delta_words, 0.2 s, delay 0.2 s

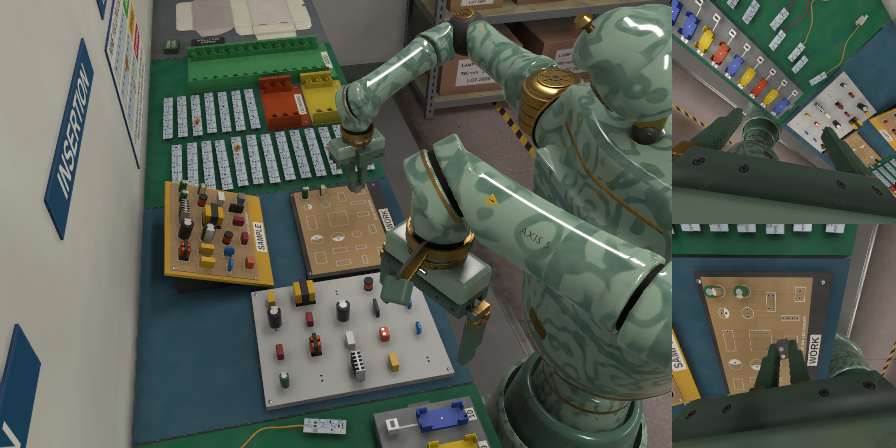R 39 852 1060, 0 100 0, 91 0 42, 13. L 102 572 454, 0 100 0, -66 0 75, 110. Base. Camera 931, -1 68 74, 100 1 0

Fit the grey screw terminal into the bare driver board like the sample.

R right 11 down 22 away 67 cw 13 close 13 B500500500
